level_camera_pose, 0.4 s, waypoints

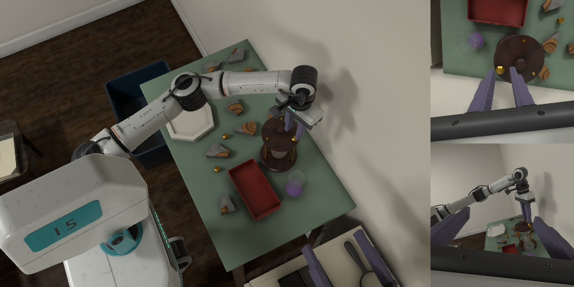R 177 922 211, -36 7 93, 87 38 31, 128. L 141 1143 597, -1 100 0, -67 -1 74, 30. Base. Camera 1370, -7 89 44, 100 8 0
R544730303464507593587538531128 L535786399499600500433499574030 B500500500

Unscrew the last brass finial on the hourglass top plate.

L537797399500600500472500596030
